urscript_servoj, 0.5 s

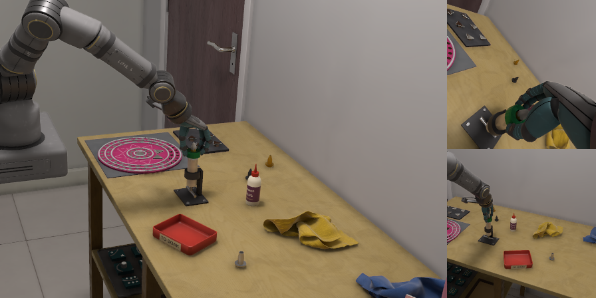R joints 78 38 55 111 -23 17 -24, 485 -179 935, -2 -2 -100, 99 11 -2, 30, tips 13 18 104, 20 60 105, 5 61 105. Torso joints 579. Base. Camera -109 -1623 1618, 39 83 -39, 91 -40 7
servoj([1.3534, 0.6602, 0.9534, 1.9324, -0.3959, 0.3046, -0.4179])
rq_move(159)
set_thumb([0.013, 0.018, 0.104])
set_index([0.020, 0.060, 0.105])
set_middle([0.005, 0.061, 0.105])
set_torso([0.579])
set_base([0.000, 0.000, 0.0000])

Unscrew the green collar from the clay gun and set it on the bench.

servoj([1.2514, 1.2645, 1.2597, 1.2472, -0.5172, 1.3366, -1.5678])
rq_move(205)
set_thumb([0.014, 0.034, 0.100])
set_index([0.019, 0.052, 0.103])
set_middle([0.005, 0.053, 0.103])
